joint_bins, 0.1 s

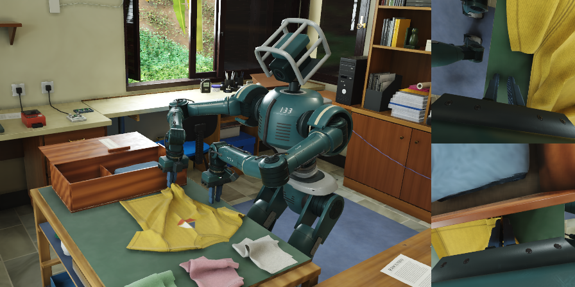R joints 79 46 -89 106 75 -92 -29, 444 -219 54, 3 -15 -99, -100 0 -3, 4. L joints 76 8 -95 103 74 -81 5, 340 -64 25, 0 -9 -100, 100 -1 0, 19. Torso joints 348. Base. Camera 1235 1148 764, -56 -76 -32, -81 58 3

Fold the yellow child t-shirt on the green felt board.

128 128 128 128 128 127 128 0 128 128 128 128 128 128 128 44 128 128 128 128
